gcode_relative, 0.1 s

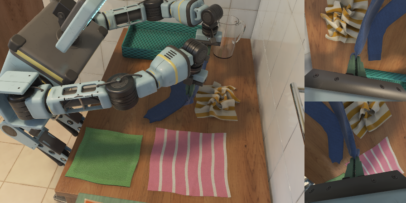R 603 57 170, -1 0 -100, 97 -24 -1, 3. L 635 323 175, 0 0 -100, -100 -5 0, 3. Base. Camera 688 -879 1021, -18 69 -70, 97 25 0

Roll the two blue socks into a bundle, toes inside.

T1 G91 G1 X0.0 Y0.0 Z0.0 A0.0 B0.0 C0.0 S5.0
T2 G91 G1 X0.0 Y0.0 Z0.0 A0.0 B0.0 C0.0 S0.8
M100 (base) -0.7 0.3 0.0
